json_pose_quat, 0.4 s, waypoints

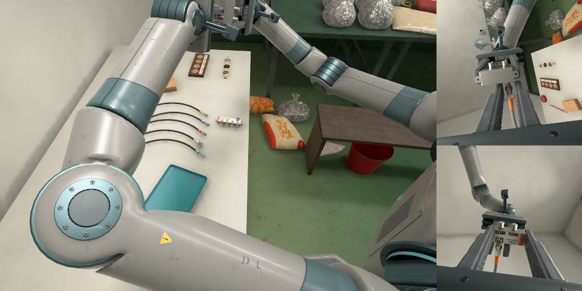R 673 -100 1291, -34 87 35, 14 -32 94, 54. L 695 -72 1280, 38 -84 -37, -15 34 -93, 21. Camera 239 440 1584, 43 -49 -76, -75 -66 0
{"right": {"position": [0.673, -0.100, 1.291], "rotation": [0.157, 0.100, -0.562, -0.806], "gripper": 0.054}, "left": {"position": [0.695, -0.072, 1.280], "rotation": [0.119, -0.174, 0.810, -0.547], "gripper": 0.021}}

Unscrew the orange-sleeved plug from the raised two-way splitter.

{"right": {"position": [0.674, -0.102, 1.288], "rotation": [0.168, 0.083, -0.494, -0.849], "gripper": 0.044}, "left": {"position": [0.695, -0.071, 1.279], "rotation": [0.130, -0.162, 0.761, -0.614], "gripper": 0.000}}
